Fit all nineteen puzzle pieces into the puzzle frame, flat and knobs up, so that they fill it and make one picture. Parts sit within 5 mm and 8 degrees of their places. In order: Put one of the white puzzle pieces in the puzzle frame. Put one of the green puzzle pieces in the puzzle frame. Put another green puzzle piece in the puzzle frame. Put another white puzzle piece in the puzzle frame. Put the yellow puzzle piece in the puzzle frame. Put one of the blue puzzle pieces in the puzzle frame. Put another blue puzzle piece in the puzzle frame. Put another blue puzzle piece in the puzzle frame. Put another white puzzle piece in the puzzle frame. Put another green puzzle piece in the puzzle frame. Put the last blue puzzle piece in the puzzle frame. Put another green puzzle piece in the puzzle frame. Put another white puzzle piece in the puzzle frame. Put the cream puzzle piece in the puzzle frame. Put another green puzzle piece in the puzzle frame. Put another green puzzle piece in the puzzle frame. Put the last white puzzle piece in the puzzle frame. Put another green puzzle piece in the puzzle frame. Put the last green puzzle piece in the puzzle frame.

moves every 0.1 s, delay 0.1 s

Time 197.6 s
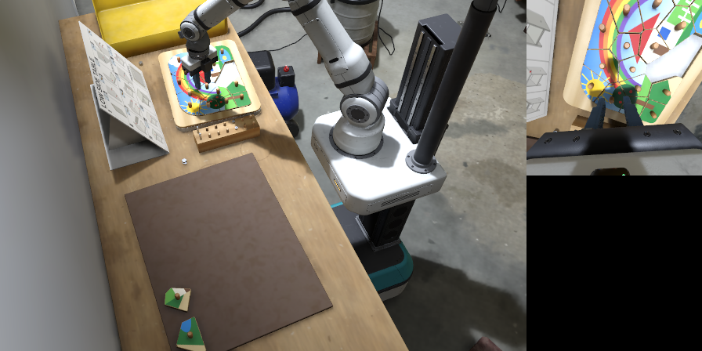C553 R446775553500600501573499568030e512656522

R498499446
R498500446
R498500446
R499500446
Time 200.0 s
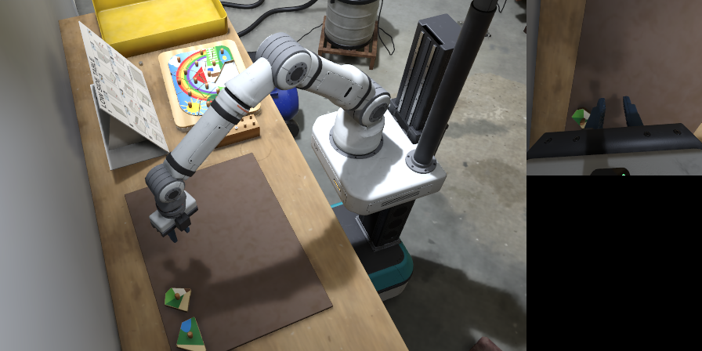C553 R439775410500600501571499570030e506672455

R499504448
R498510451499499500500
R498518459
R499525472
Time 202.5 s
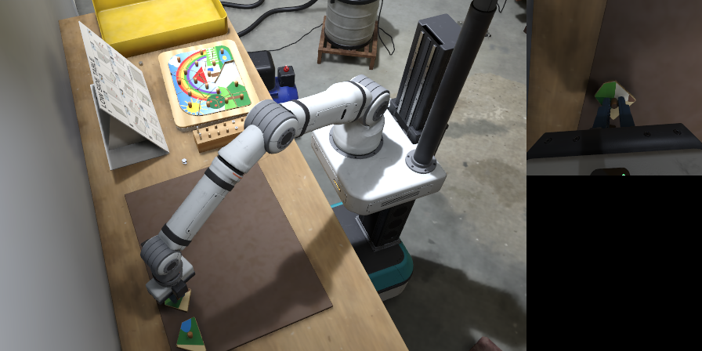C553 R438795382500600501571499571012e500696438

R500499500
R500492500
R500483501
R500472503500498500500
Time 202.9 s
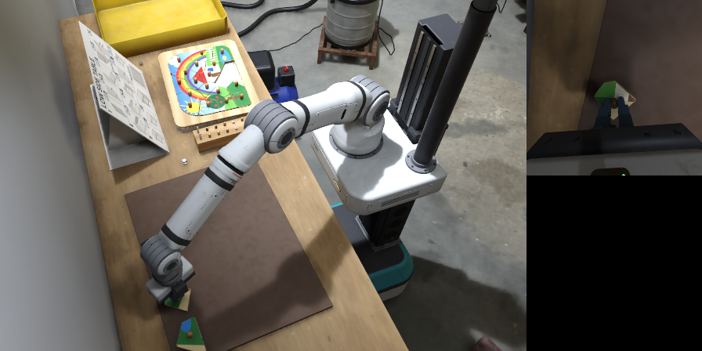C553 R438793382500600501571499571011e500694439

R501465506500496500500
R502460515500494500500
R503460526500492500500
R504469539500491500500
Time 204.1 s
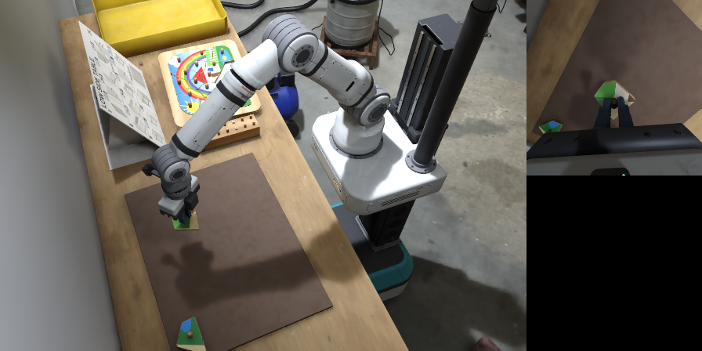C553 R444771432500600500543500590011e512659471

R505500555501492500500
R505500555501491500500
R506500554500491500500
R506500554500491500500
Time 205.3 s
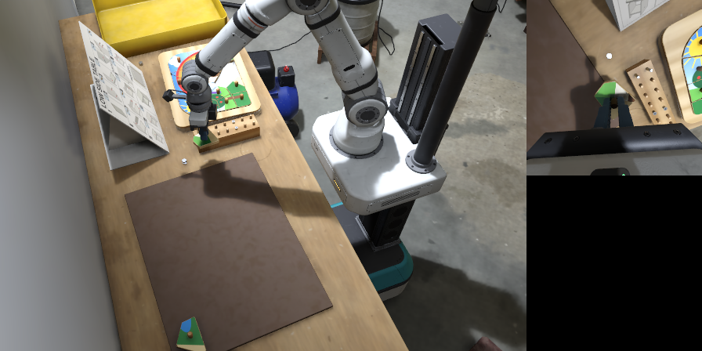C553 R452771504500600500504500600011e520649503

R505499555501491500500
R505500555501491500500
R505500555501491500500
R505500555501492500500
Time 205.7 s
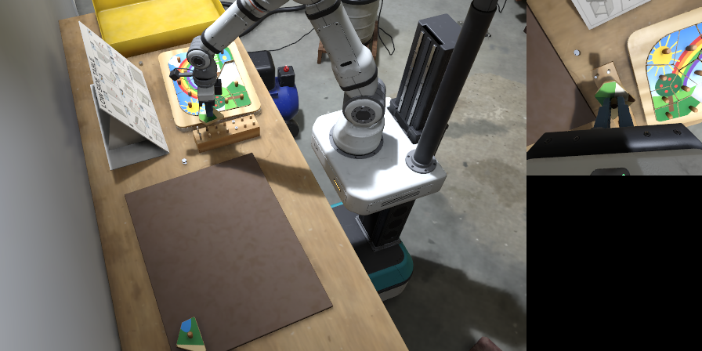C553 R454771525500600499492501600011e521649510

R505500555501492500500
R505500555501491500500
R505499555501491500500
R505500555501491500500
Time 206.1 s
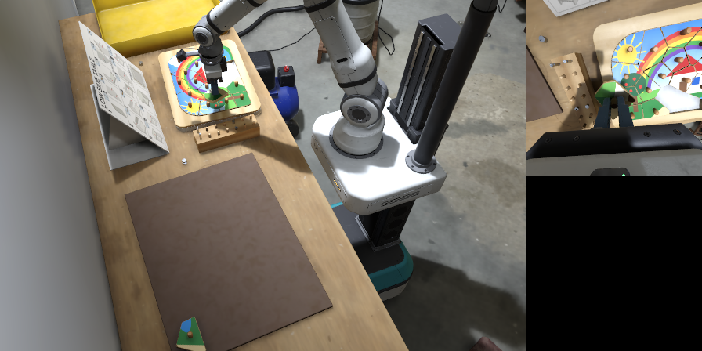C553 R457771552500600500477500597011e521651523

R505501554501491500500
R504505553501492500500
R504510549500492500500
R503517538500491500500
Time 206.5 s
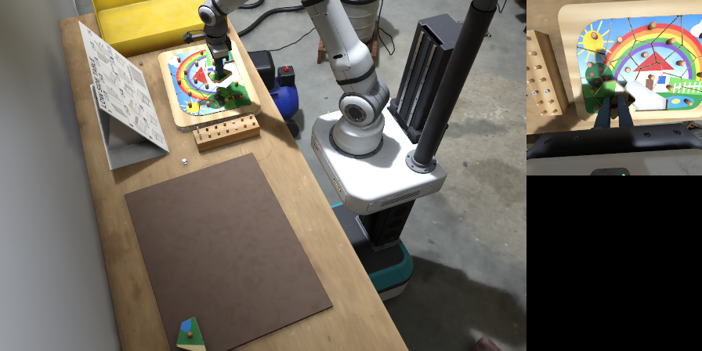C553 R460772575500600500465500594011e519656534

R502523526501491500500
R501522513501493500500
R501517505501496500500
R500509501501498500500
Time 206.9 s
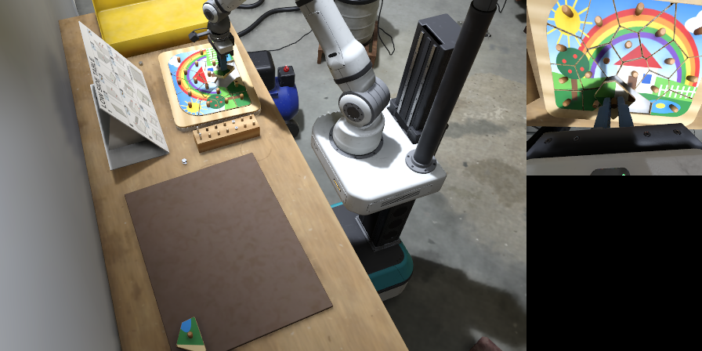C553 R461781585501600500454500589011e516661540

R500503500500499500500
hold
hold
R501505501
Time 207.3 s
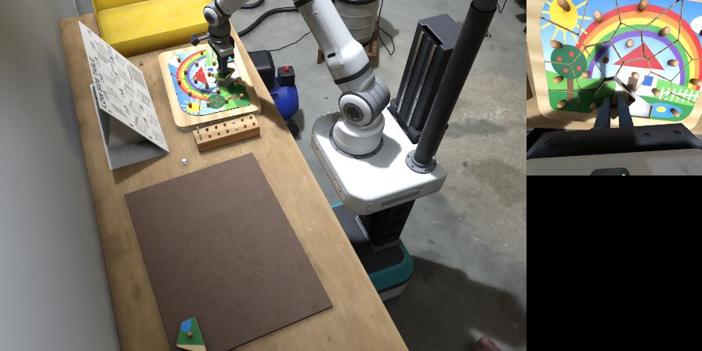C553 R461783585500600500453500588011e515662541

R501511502500499500500
R501515502
R501515500
R501513499
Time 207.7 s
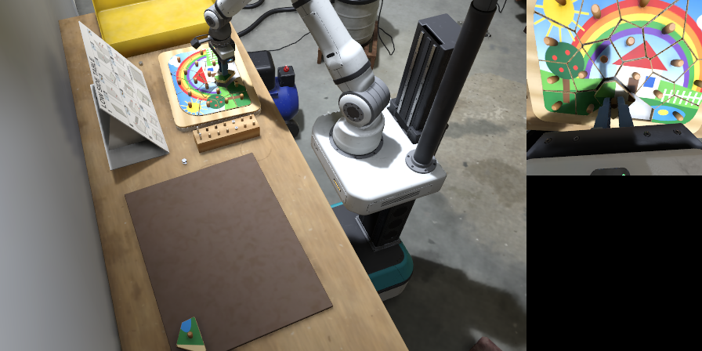C553 R462788586500600500452500588011e513664543

R500510500
R499508499
R499507498
hold
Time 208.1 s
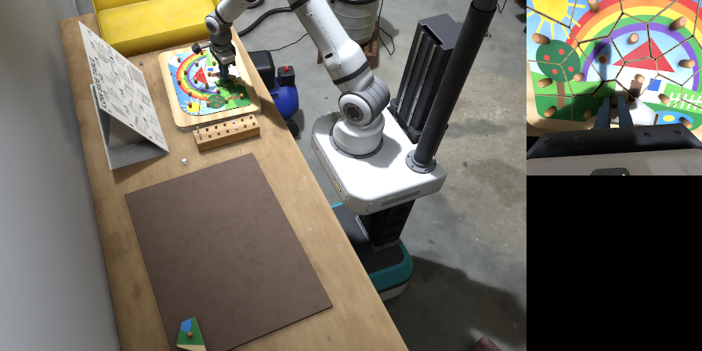C553 R461792585500600500452500588011e511666544

R500501499
hold
hold
R500501500500500500519
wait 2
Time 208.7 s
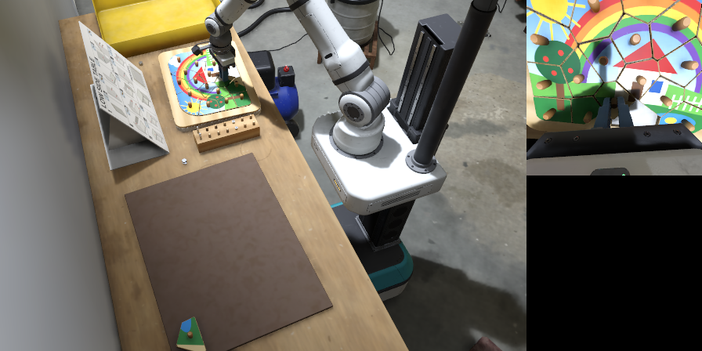C553 R461793585500600500452500588013e511666544

hold
hold
hold
R500496500
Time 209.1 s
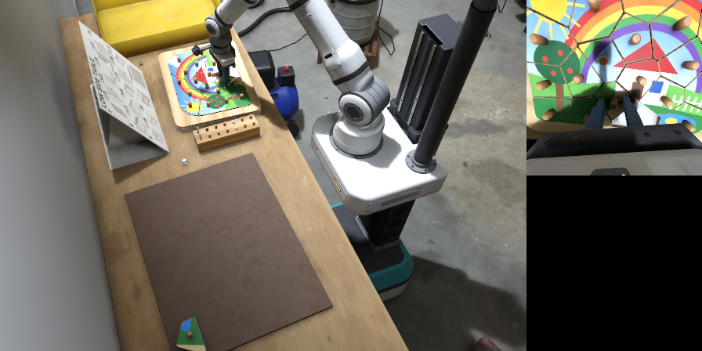C553 R461793585500600500452500588030e511666544

R500488499
R493483496500501500500
R481483490
R468487484500501500500
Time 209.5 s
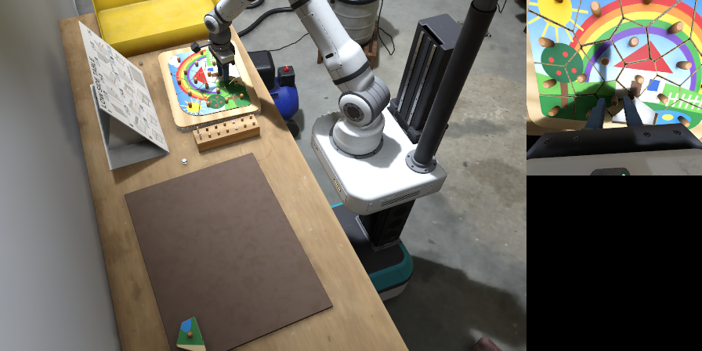C553 R459788584500600500453500588030e511664541

R458492479
R454496475500502500500
R453499471
R457500466500502500500
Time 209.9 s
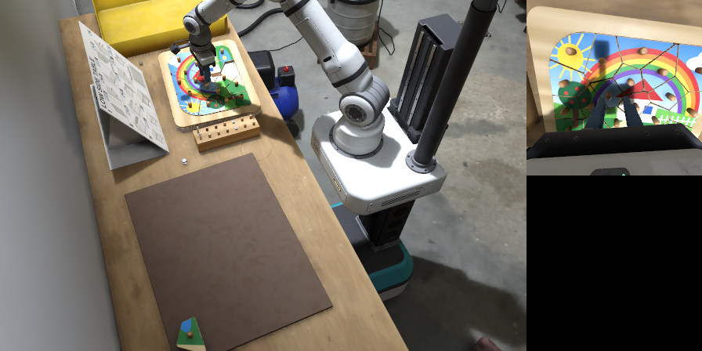C553 R441785574501600501455500589030e502669536

R465500459499502500500
R474500453499502501500
R482500449500502501500
R490499446500502501500
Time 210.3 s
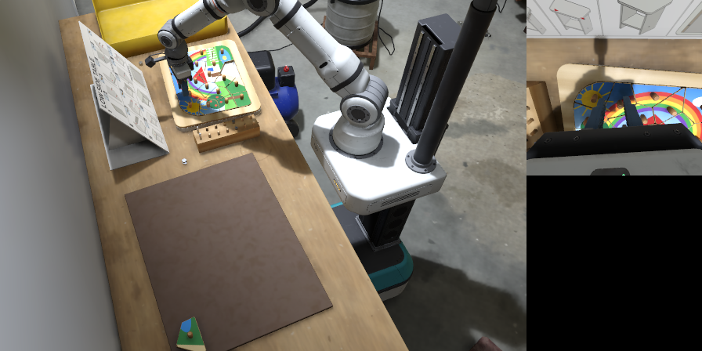C553 R426785556501600500457500590030e496671526

R496499445500502500500
R501500445499502500500
R504500445499502500500
R507500445500502500500
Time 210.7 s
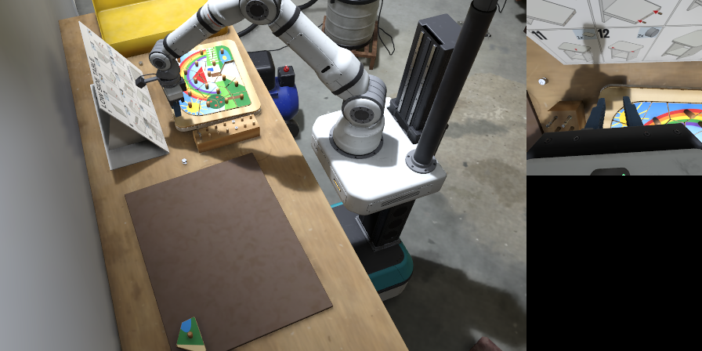C553 R424785535500600501460500592030e495668517

R508500445500502500500
R508499445
R508500445499502500500
R508500445
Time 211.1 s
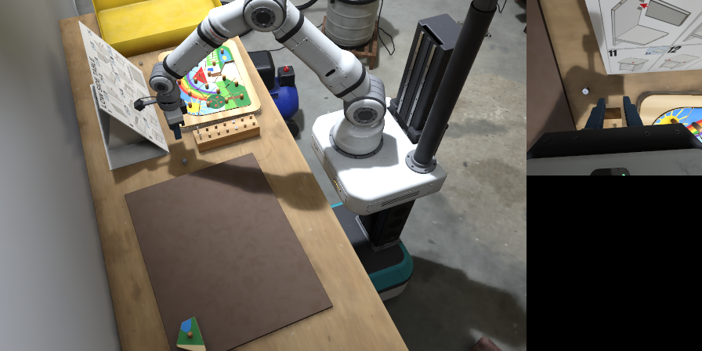C553 R428785508500600501463499593030e498664502

R509499445499502500500
R508499446
R508500446500502500500
R508500445500502500500
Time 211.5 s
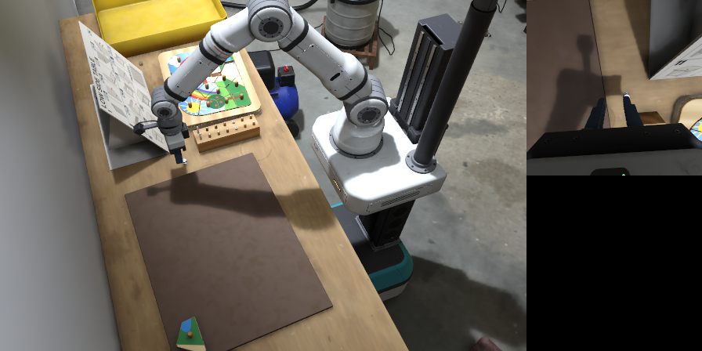C553 R431785484500600501465499594030e500663490

R509500445499502500500
R509500445499502500500
R508500445
R508500445500502500500
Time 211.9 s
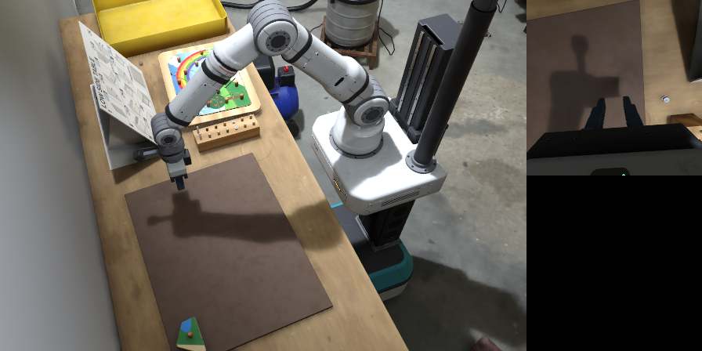C553 R434785459500600501468499595030e501665478

R508499446
R508499445499502500500
R508500445499502499500
R508500445499502500500
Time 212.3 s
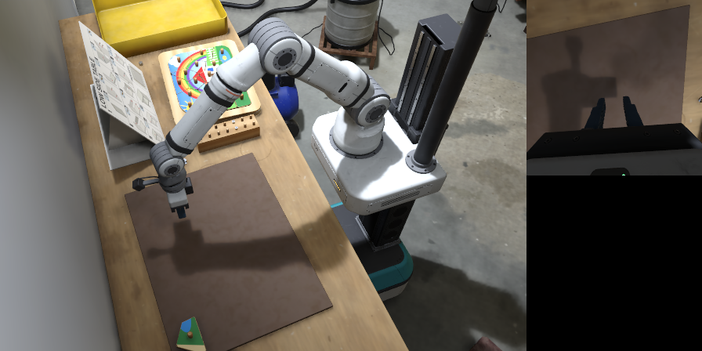C553 R437785435500600501471499596030e503668466

R509500445499502500500
R509499445500502500500
R508500446500502500500
R508500445
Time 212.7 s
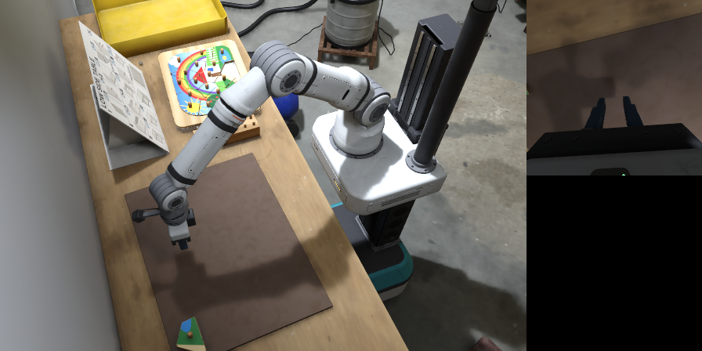C553 R441785411500600501474499597030e504675453

R508499445499502500500
R508500445
R508500446499502500500
R508500446
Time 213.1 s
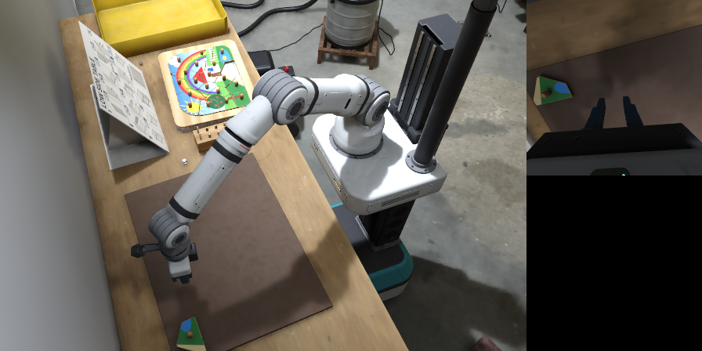C553 R444785387500600501477499597030e505685441

R508500447500502500500
R507502451500502500500
R506504459499502500500
R505506470
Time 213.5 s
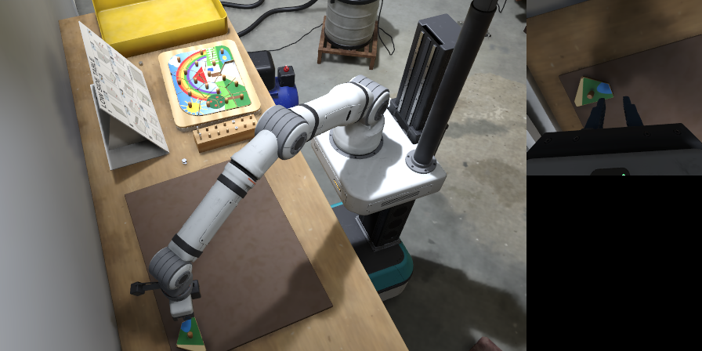C553 R446785367500600501479499598030e506697432

R503509480499501500500
R502509489500501500500
hold
R500500500
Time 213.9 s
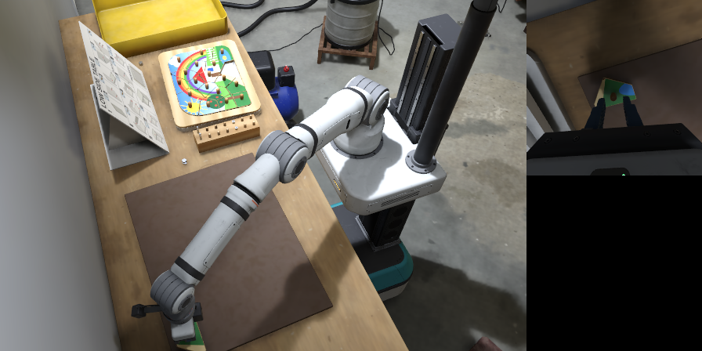C553 R448789357500600501481499598030e506709426

hold
hold
R500507500
R501514501
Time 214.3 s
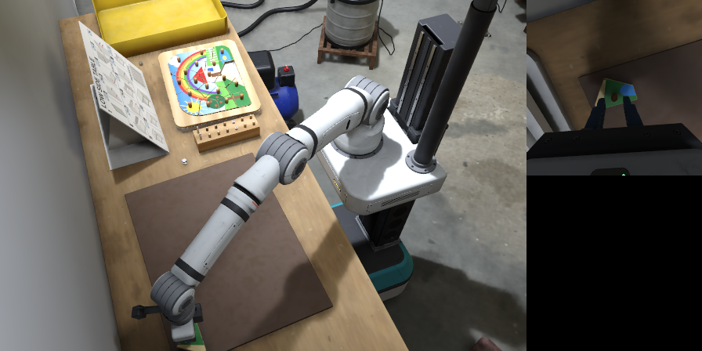C553 R448789357500600501481499598030e506709426

R501516500
R500512500
R500506500
hold
